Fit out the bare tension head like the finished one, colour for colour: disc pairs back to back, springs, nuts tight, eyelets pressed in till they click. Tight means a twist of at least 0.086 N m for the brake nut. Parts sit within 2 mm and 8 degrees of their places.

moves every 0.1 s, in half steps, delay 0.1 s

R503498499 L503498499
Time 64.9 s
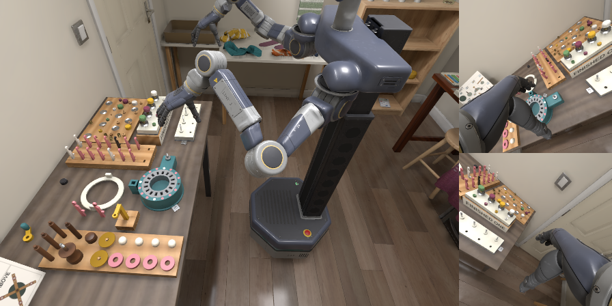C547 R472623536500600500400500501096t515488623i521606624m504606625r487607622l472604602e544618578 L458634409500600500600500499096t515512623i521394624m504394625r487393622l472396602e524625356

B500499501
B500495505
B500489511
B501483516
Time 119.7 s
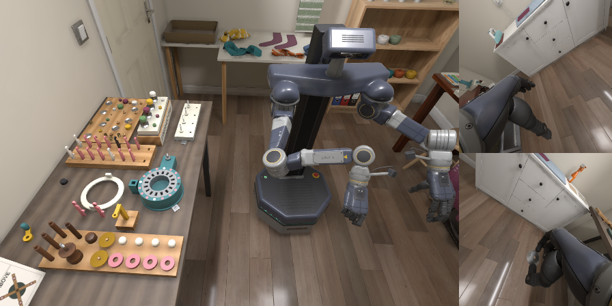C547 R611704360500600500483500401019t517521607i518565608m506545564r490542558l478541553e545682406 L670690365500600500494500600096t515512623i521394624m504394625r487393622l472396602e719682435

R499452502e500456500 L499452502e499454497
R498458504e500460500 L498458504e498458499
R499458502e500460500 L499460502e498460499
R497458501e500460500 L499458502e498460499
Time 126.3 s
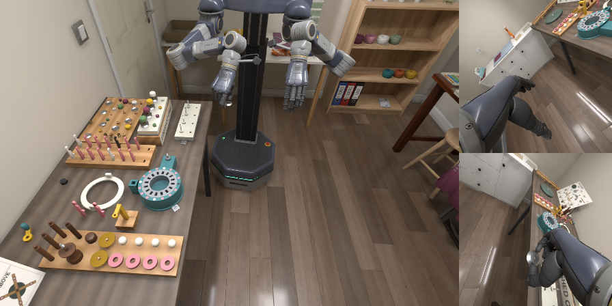C547 R491651455500600500460500408019t516520607i518564608m506544568r490541560l479541554e438628516 L549637446500600500519500598096t515512623i521394624m504394625r487393622l472396602e613627501

B499440483
B499444483
B500451486
B500460489
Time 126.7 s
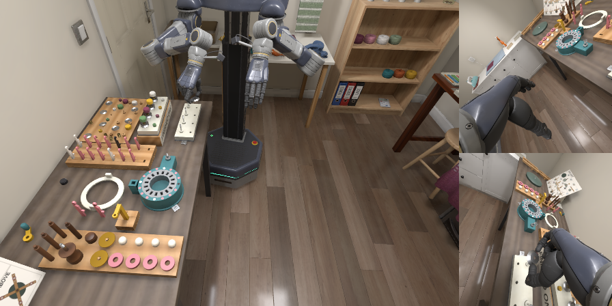C547 R458651463500600500455500411019t516520607i518564608m506544568r490541560l479541554e408628526 L516637450500600500524500597096t515512623i521394624m504394625r487393622l472396602e583628503

B500471491
B500484495
hold
Rt500502499i500498500r500500501
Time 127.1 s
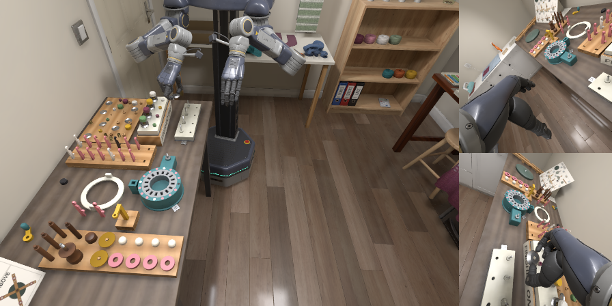C547 R440651467501600500453500412019t516520607i518564608m506544568r490541560l479541554e393628532 L497637454501600500526500596096t515512623i521394624m504394625r487393622l472396602e567628504

hold
hold
hold
hold
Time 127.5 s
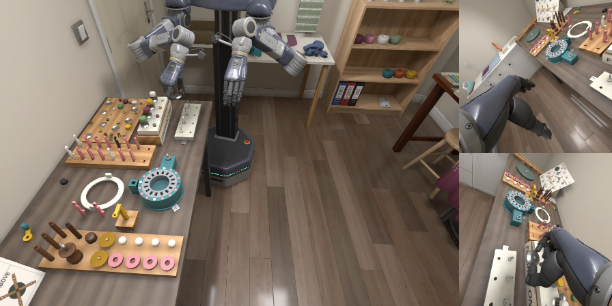C547 R443651467500600500453500412019t516520607i517564609m506544568r490541560l479541555e394628532 L500637453500600500526500596096t515512623i521394624m504394625r487393622l472396602e568628504

hold
hold
hold
hold
